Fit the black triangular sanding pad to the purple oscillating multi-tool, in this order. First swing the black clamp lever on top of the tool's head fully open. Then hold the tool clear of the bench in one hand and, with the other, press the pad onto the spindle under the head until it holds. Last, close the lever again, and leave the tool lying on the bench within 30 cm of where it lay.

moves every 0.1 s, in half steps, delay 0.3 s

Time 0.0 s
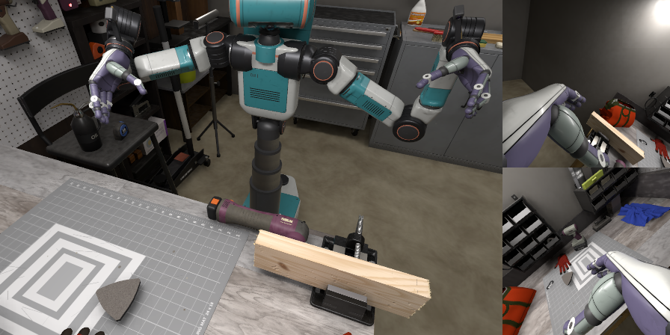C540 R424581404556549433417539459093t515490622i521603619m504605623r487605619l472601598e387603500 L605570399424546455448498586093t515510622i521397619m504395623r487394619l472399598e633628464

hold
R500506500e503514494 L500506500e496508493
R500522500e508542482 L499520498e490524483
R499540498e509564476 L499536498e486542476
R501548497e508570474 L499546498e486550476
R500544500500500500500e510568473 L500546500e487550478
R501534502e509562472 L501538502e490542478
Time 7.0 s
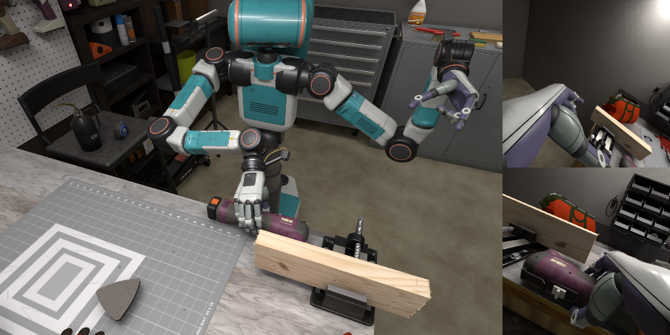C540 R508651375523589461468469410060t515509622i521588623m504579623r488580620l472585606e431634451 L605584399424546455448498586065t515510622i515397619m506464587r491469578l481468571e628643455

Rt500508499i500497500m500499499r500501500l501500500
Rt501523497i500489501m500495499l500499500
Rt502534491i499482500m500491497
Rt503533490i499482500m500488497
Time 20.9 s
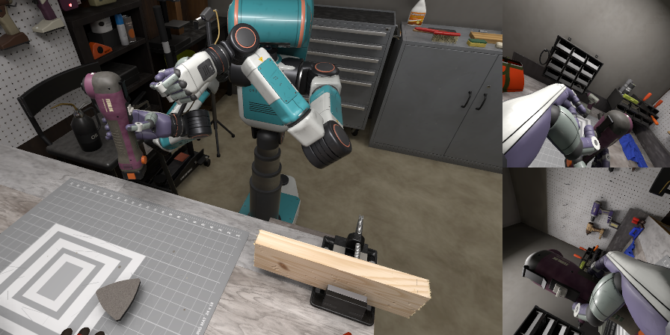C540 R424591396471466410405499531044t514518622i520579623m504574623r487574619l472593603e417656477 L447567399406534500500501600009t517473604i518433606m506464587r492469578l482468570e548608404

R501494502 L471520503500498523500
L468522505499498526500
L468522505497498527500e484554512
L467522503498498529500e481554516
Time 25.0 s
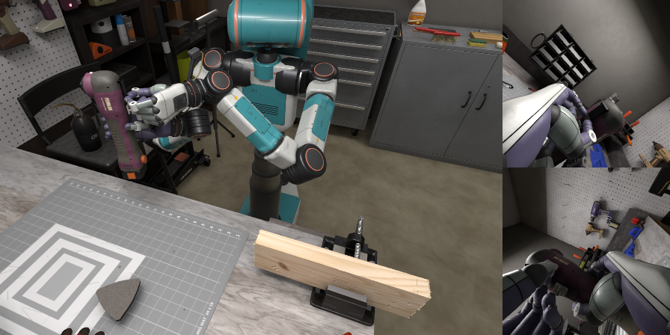C540 R424590397471466411405499531044t515518622i520580623m504574623r487574620l472593603e417656477 L430576399400498497497502600000t517463605i519440603m506467579r492471572l484469562e537631411

hold
Lm500500497r500500497l500499499
hold
hold
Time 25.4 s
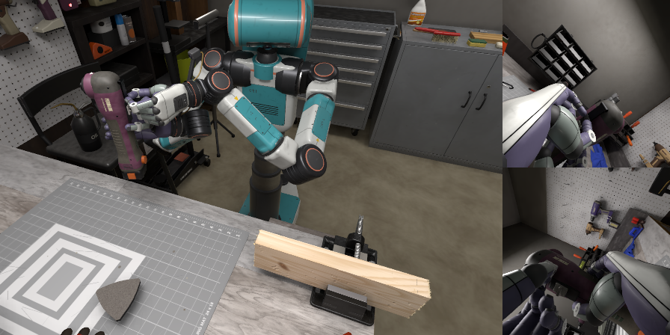C540 R424591396471466411405499531044t515518622i520580623m504574623r487574620l472593603e417656477 L430576399400498497497502600000t517463605i519440603m507468573r492472567l483470559e537631411

hold
Lt503482485i503515491m500500499r500499498l501500500
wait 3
L502498503
L505496504500500496500
L508496502500500493500
L508494502500500493500t503483487i502513493r499500498
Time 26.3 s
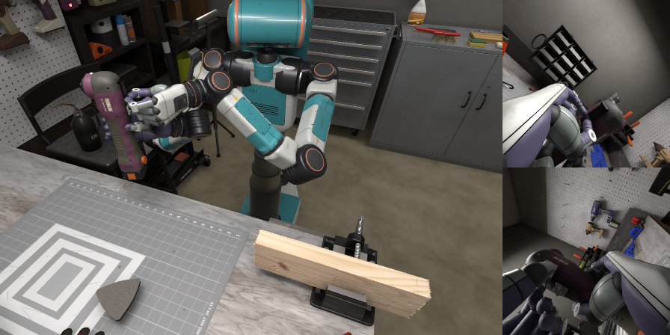C540 R424591396471466411405499531044t515518622i520580623m504574623r487574620l472593603e417656477 L430576399400498497497502600000t518463604i520440603m507468570r492471565l484469557e537631411

L510494501499500491500t502487490i501510495m500500499r499500497l500500499
Rr501497499 L511494503499500491500t502488491
R501494502 Lt502488491i502511494l500500501e510486494
Lt503486489i503513492r500499499
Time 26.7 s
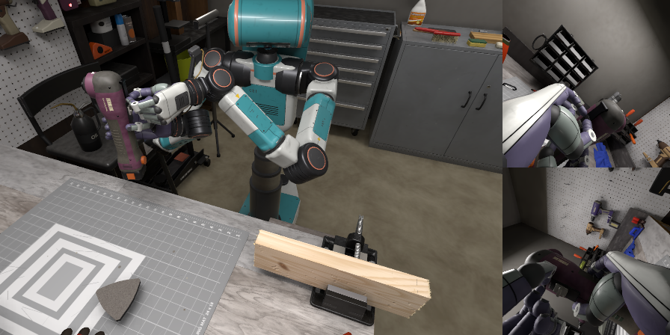C540 R424590396471466411405499531044t514518622i520579623m504574623r487575620l472593603e417656477 L431576399400503497497502600000t518462604i519439604m507468570r492471565l484469557e538629410

Rr500495499 Lt503484488i503515490
Lt502483487i503517489
R498496501
Lt503480486i502519488
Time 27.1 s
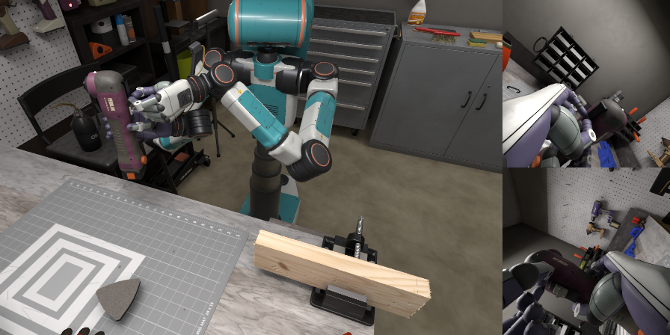C540 R425590396472465411405499530044t514518622i521579623m504574623r488574619l472593603e417656477 L433575399400507496497502600000t518462603i519439605m507468569r492472564l483469556e540626409

hold
hold
hold
Rt506534489r500496500 L508498502
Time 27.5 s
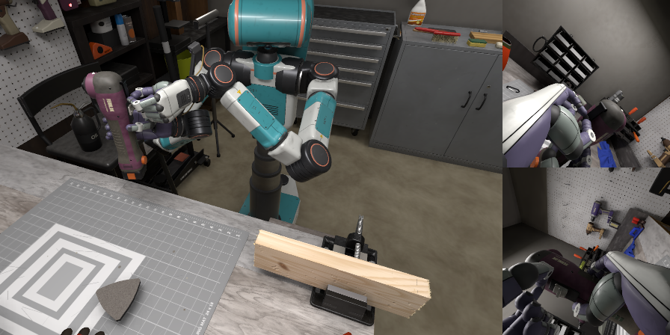C540 R424590396471466411405499531044t514518622i521579623m504574623r487574619l472593603e417656477 L432575399400506497497502600000t517462603i519438605m507468569r492471564l483469556e539626409

L511498503
L513498502
Rm500484495r500498500 L511498503
L511498503
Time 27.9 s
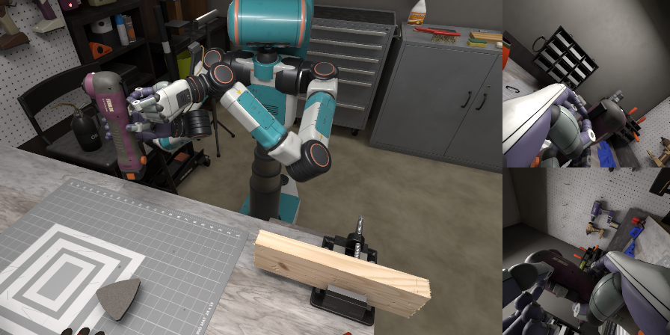C540 R424590396471466411405499531044t514518622i521579623m504574623r487574619l472593603e417656477 L432575399400506497497502600000t517462604i519439606m507468569r492471564l483469556e540626409

L511498503
hold
hold
Li504520485
